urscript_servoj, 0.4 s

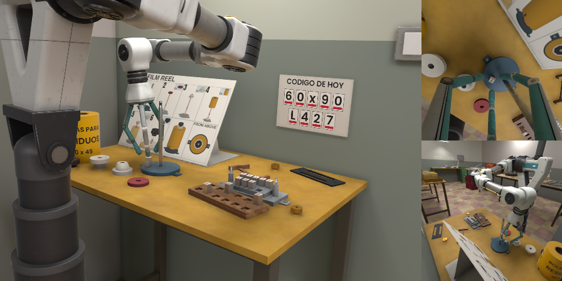R joints 77 -2 -91 86 -108 96 -24, 393 164 861, 7 -12 -99, 39 -91 14, 42, tips 0 -27 200, 24 14 200, -23 14 199. Torso joints 378. Base. Camera -329 -737 1162, 73 65 -23, 67 -74 3
servoj([1.3449, -0.0371, -1.5880, 1.5089, -1.8927, 1.6711, -0.4240])
rq_move(194)
set_thumb([0.000, -0.027, 0.200])
set_index([0.024, 0.014, 0.200])
set_middle([-0.023, 0.014, 0.199])
set_torso([0.378])
set_base([0.000, 0.000, 0.0000])

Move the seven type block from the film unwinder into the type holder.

servoj([1.3222, -0.0312, -1.6092, 1.5032, -1.9199, 1.6423, -0.4179])
rq_move(233)
set_thumb([0.000, -0.016, 0.200])
set_index([0.010, 0.006, 0.200])
set_middle([-0.011, 0.006, 0.200])
